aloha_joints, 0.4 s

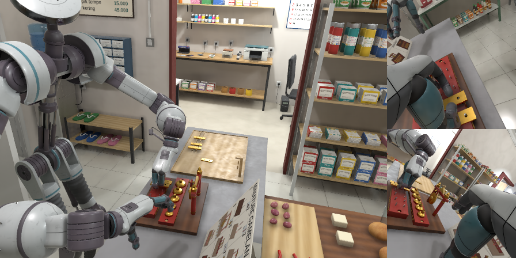R joints 22 50 -3 97 108 -66 -64, 620 -355 994, 22 43 -87, 37 79 49, 119, tips 21 -14 152, 30 130 154, 6 130 154. L joints 58 34 -64 111 70 -67 -17, 517 -47 908, -9 1 -100, -14 99 2, 7, tips 24 -37 134, 27 -73 136, 9 -56 79. Torso joints 544. Base. Camera 909 -969 1620, -24 88 -41, 96 28 4
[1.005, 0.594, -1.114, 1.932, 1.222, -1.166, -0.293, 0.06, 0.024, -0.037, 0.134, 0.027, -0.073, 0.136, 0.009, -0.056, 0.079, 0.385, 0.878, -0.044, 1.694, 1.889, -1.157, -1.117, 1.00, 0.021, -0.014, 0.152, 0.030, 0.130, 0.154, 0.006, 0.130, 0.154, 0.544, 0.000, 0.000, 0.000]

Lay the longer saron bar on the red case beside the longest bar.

[0.997, 0.594, -1.118, 1.926, 1.216, -1.157, -0.301, 0.00, 0.026, -0.047, 0.130, 0.029, -0.064, 0.132, 0.009, -0.056, 0.079, 0.385, 0.878, -0.044, 1.694, 1.889, -1.157, -1.117, 1.00, 0.021, -0.014, 0.152, 0.030, 0.130, 0.154, 0.006, 0.130, 0.155, 0.545, 0.000, 0.000, 0.000]
